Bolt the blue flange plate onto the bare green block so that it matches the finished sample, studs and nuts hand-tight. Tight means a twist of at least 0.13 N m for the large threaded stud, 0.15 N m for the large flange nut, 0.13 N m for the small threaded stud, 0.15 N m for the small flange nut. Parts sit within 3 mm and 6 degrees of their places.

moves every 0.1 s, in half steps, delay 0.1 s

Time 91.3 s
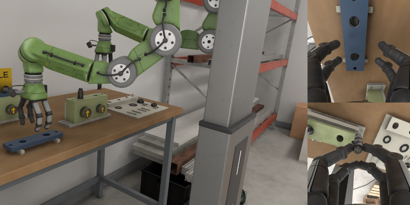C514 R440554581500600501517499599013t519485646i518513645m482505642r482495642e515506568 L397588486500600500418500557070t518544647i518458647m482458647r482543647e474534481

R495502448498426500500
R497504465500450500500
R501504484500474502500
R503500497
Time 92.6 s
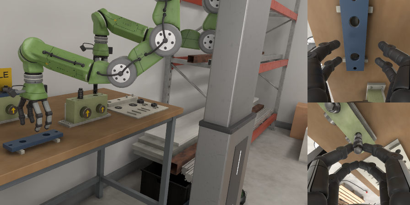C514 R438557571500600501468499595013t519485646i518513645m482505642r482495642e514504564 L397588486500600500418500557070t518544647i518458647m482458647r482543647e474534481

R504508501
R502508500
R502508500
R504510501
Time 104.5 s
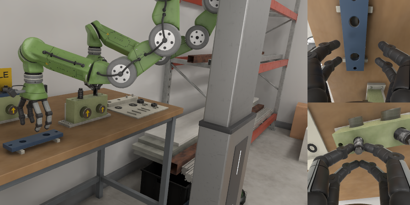C514 R431569573500600500423500436015t518485646i518516646m482507644r482495644e506525565 L397588486500600500418500557070t518544647i518458647m482458647r482543647e474535481

R522498505500622500500
R523498499500622500500
R521498496500618500500
R516498493500600500500
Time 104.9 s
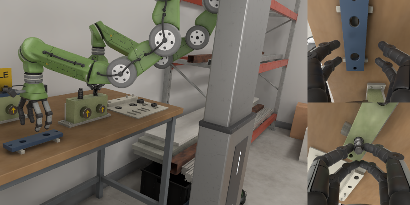C514 R435569574500600500402500520015t519485646i518516646m482507644r482495644e509528565 L397588486500600500418500557070t518544647i518458647m482458647r482543647e474535481

R511498494500578500500
R507498495500544500500i500489496m500495497r500505498
hold
R504498501
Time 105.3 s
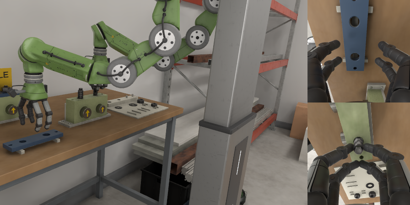C514 R437570573500600500429500570015t519485646i518516646m482507644r482495644e510530565 L398588486500600500418500557070t518544647i518458647m482458647r482543647e474535481

hold
Rt500506498i500491497m500495498r500504498
R502498500500494500500t500502499i500497499m500498499r500501499
R502498502500480500500t500499500i500501500m500501500r500499500
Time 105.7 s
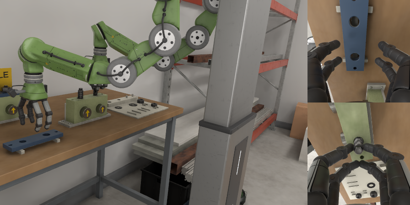C514 R437570573500600500429500570015t519485646i518516646m482507644r482494644e510530565 L397588486500600500418500557070t518544647i518458647m482458647r482543647e474535481

R497498505500444500500t500499500i500501500r500499500
R490498508498406500500t500498500i500502500m500502500r500498500
R487498505500388500500t500498500i500502500m500503500r500497500
R485500503500384500500t500497500i500503500m500504500r500497500
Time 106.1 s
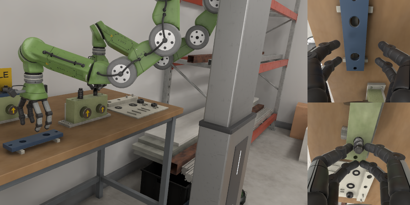C514 R435569574501600500404501527020t519482647i518518647m482509644r482493644e509529565 L398588486500600500418500557070t518544647i518458647m482458647r482543647e474535481

R486498499500386500500i500502500m500507501r500492501
R487498495500386500500t500499500m500507502r500491502
R490498492500384502500m500506502r500492502
R492498490500386502500m500504501
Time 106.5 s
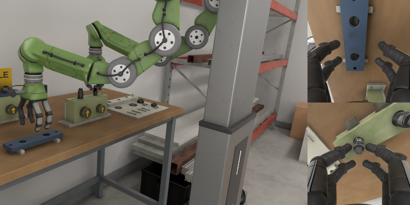C514 R431570573501600500416501446024t519480647i518520647m482516646r482484645e506525565 L397588486500600500418500557070t518544647i518458647m482458647r482543647e474535481

R495498487500384500500r500497501
R495498485500384500500m500502500
R499498484500386500500
R504498482500386500500
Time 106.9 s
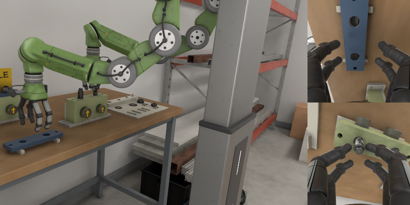C514 R429570571500600500485500401024t519480647i518520647m482519646r482481647e505523564 L398588486500600500418500557070t518544647i518458647m482458647r482543647e474535481

R508498483500386500500
R509498486500386500500
R515500489498386500500
R517498489498384500500
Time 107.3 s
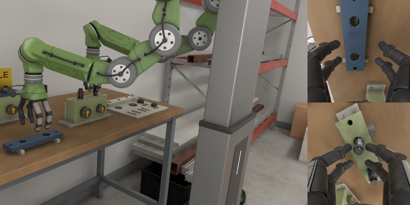C514 R430570567500600500564500423024t519480647i518520647m482520646r482481647e506521563 L397588486500600500418500557070t518544647i518458647m482458647r482543647e474535481

R518498492500384500500
R519498496500386500500
R521498498500386500500
R520500502500386500500
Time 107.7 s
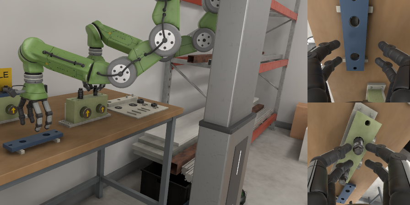C514 R434569565500600500600500497024t519480647i518520647m482520646r482481647e509520562 L398588486500600500418500557070t518544647i518458647m482458647r482543647e474535481

R519500506500384500500
R516498510498384500500
R516498514498384500500
R513498515500386500500
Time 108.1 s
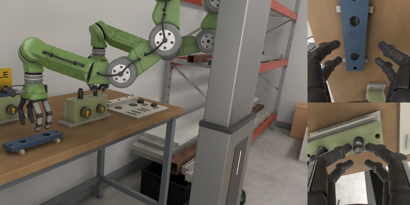C514 R437569567500600500568500573024t519480647i518520647m482520646r482481647e513518562 L398588486500600500418500557070t518544647i518458647m482458647r482543647e474535481

R511500517500384500500
R504498517500388500500
R503498515500404500500
R502498511500426502500
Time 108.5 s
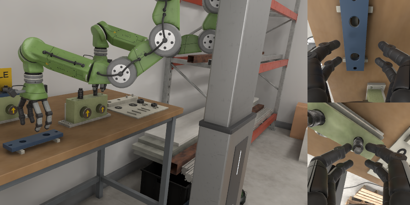C514 R438570570501600500493500600024t519480647i518520647m482520646r482481647e515515563 L398588486500600500418500557070t518544647i518458647m482458647r482543647e474535481

R503500507500458500500
R502498502500484500500
hold
R504498501
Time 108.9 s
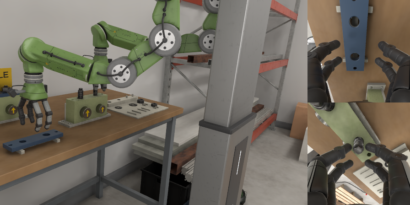C514 R438569571500600500466500594024t519480647i518520647m482520646r482481647e515513564 L397588486500600500418500557070t518544647i518458647m482458647r482543647e474535481

R504498501500502500500t500503500i500497500m500498500r500503500
R504500501500504500500t500505500i500495500m500496500r500505500
R504500499500510500500t500505500i500495500r500505500
R505498497500528500500t500504500i500496500m500496500r500504500
R503498495500550500500t500505498i500492497m500493498r500507497
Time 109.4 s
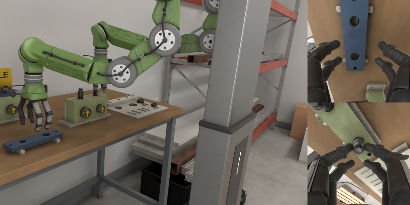C514 R438570571500600500470500595017t519484647i518517647m482517646r482485647e515513564 L398588486500600500418500557070t518544647i518458647m482458647r482543647e474535481

R503498488500580500500t500514493i500478489m500480491r500520490e499494496 Le498502500
R501498484500606500500t500521489i500470483m500474485r500527484
R497498485500618502500t500518491i500474487m500483491r500517491
R493498486502620502500t500518492i500474488m500485493r500515493
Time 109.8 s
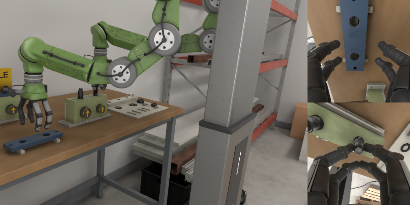C514 R438570569501600500524500597014t519486646i518515646m482506642r482495642e515514563 L397588486500600500418500557070t518544647i518458647m482458647r482543647e474535481

R490496488502622500500i500475488
R488498491500620500500m500486493r500514493
R485498495500620502500t500516493i500476489m500486493r500513493
R484496497500622502500i500477490m500488494r500512494
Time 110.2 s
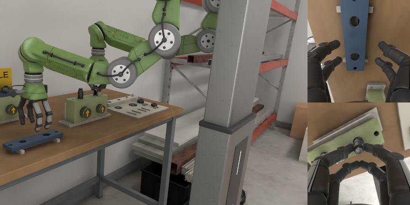C514 R436570566501600500590499543013t518486646i518515646m482506643r482496642e512517562 L398588486500600500418500557070t518544647i518458647m482458647r482543647e474535481

R485496501500622500500t500514494i500478491m500489495r500511495
R487498505500622500500i500479491r500510495
R488498510500620500500t500514494m500490495
R489498512500620500500t500513495i500480492m500491496r500509496
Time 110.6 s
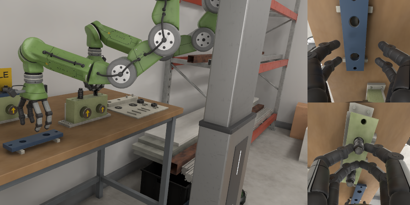C514 R432570566500600500590500456014t518486646i518515646m482507643r482495643e508519562 L397588486500600500418500557070t518544647i518458647m482458647r482543647e474535481

R493498515500622500500t500512495i500481492m500492496r500508496
R497498516502620500500i500482492
R502498519502620500500i499483493m500493497r500507497
R504498517500620500500t501511495r500506497
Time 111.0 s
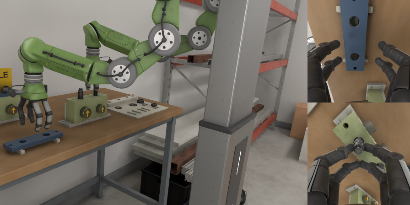C514 R430570569500600500523500403014t518485646i518515646m482507643r482495643e506521563 L397588486500600500418500557070t518544647i518458647m482458647r482543647e474535481

R509498516500622500500i499484493m500494497
R511498515500622500500t500511496i499484494r500506498
R516498514500620500500
R518498512500620500500
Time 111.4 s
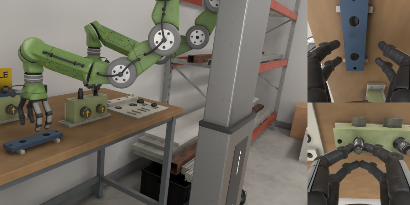C514 R430570572500600500439500421014t519485646i518515646m482507643r482495643e506524565 L397588486500600500418500557070t518544647i518458647m482458647r482543647e474535481

R521498509500620500500
R522498505500622500500t501510496i499485494m500495498r500505498
R521500498500622500500t501509496i499486494m500496498r500504498
R519500496500618500500i499487495m500497499r500503499
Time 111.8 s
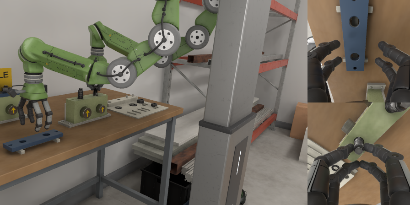C514 R434570574500600500400500497014t518485647i518515647m482507643r482495643e508527565 L397588486500600500418500557070t518544647i518458647m482458647r482543647e474535481

R518498494500600500500t500508497i499488495r500502499
R513498495500578500500i499488496
R507498495500544500500i499487495r500503498
R504498499500516500500t500509496i499487495m500496498
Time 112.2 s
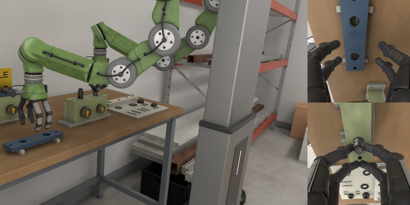C514 R437570573500600500425500566015t519485646i518516647m482508644r482495643e510530565 L398588486500600500418500557070t518544647i518458647m482458647r482543647e474535481

hold
Ri499486494
R502498500500498500500t500507497i499489496
R502498500500492500500t500503499i500496499m500499500r500501500
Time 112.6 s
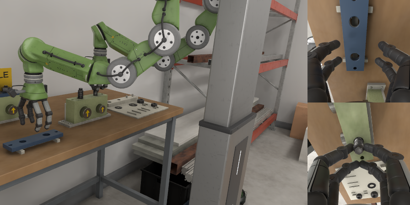C514 R437570573500600500429500571015t519485646i518515646m482507643r482495643e511530565 L397588486500600500418500557070t518544647i518458647m482458647r482543647e474535481

R502498502500480500500t500499500i500501500m500501500r500499500
R497498505500444500500t500499500i500502500m500502500r500499500
R490498508500406500500t500498500i500502500m500502500r500498500
R487498505498388500500t500498500i500502500m500503500r500497500
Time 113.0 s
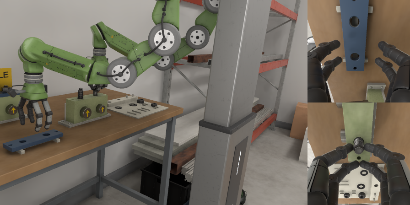C514 R436570574500600500412500547019t519483647i518518647m482509644r482493643e510530565 L398588486500600500418500557070t518544647i518458647m482458647r482543647e474535481

R487498503500386500500t500497500i500502500m500503500r500497500
R486498499500386502500t500498500m500505501r500493501
R487500495500384502500m500506502r500492502
R490498492500384500500m500506502r500492503
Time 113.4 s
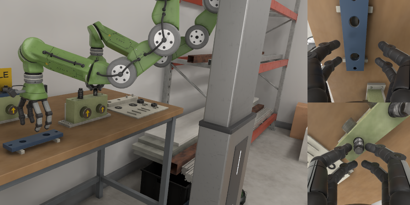C514 R432570574500600500406500466023t519480647i518520647m482513644r482488644e507526565 L397588486500600500418500557070t518544647i518458647m482458647r482543647e474535481

R492498488500386500500m500505502r500494502
R493496486500386500500
R495498487500384500500
R499498485500384502500
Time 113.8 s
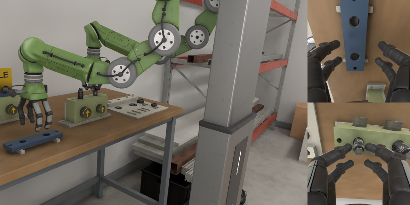C514 R430570571501600500464500407024t519480647i518520647m482519646r482481646e505523565 L397588486500600500418500557070t518544647i518458647m482458647r482543647e474535481

R504500482500386502500m500501500
R508500483500386500500
R510498484500384500500r500499500
R513498486500384500500
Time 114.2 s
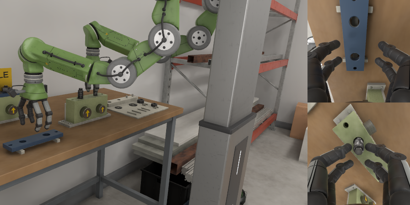C514 R430570568500600500546500411024t519480647i518520647m482520646r482481646e506522563 L398588486500600500418500557070t518544647i518458647m482458647r482543647e474535481

R517498489500384500500
R518498494500386500500
R519498496500386500500
R521498498500386500500
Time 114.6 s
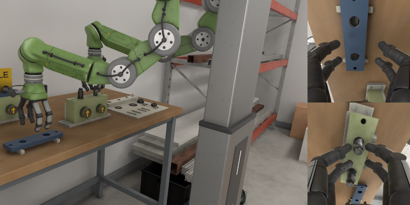C514 R433570566500600500597500476024t519480647i518520647m482520646r482480646e509520562 L397588486500600500418500557070t518544647i518458647m482458647r482543647e474535481

R520500502500384500500
R519498506500384500500
R518498510500384500500
R516498514500384500500
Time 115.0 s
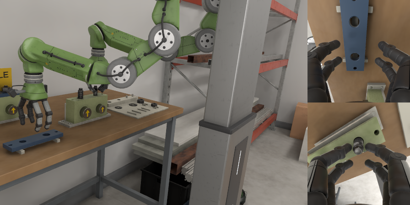C514 R436570566500600500582500557024t519480647i518520647m482520646r482480646e512519562 L398588486500600500418500557070t518544647i518458647m482458647r482543647e474535481

R513500515500384500500
R509500516500384500500
R506498518500388500500
R503498515500404500500
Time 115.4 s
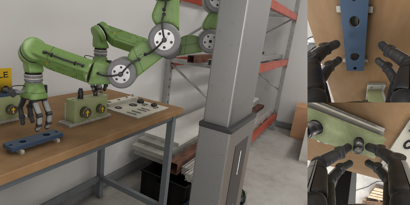C514 R438570569500600500512500599024t519480647i518520647m482520646r482480646e515516563 L398588486500600500418500557070t518544647i518458647m482458647r482543647e474535481

R502498511500426500500
R501498506500458500500
hold
R504498501500498500500
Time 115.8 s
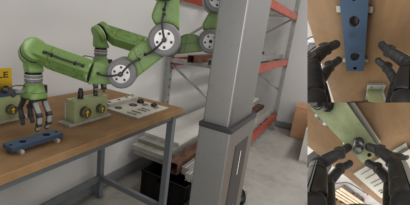C514 R438570571500600500467500594024t519480647i518520647m482520646r482480646e515514564 L397588486500600500418500557070t518544647i518458647m482458647r482543647e474535481

hold
hold
R502498500500504500500t500503500i500497500m500498500r500502500
R502498498500510500500t500505500i500495500m500495500r500504500
R503498497500528500500t500505500i500495500
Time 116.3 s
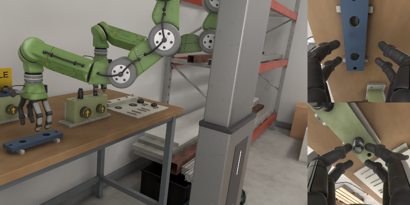C514 R438570571500600500469500595021t519482647i518518647m482519646r482481646e515514564 L398588486500600500418500557070t518544647i518458647m482458647r482543647e474535481

R505500495500548500500t500504500i500496500m500495500r500504500
R504500489500580500500t500505498i500492497m500494498r500505498
R501500484500606500500t500514493i500479490m500481491r500518492
R497500483500618500500t500522489i500469483m500473485r500527486
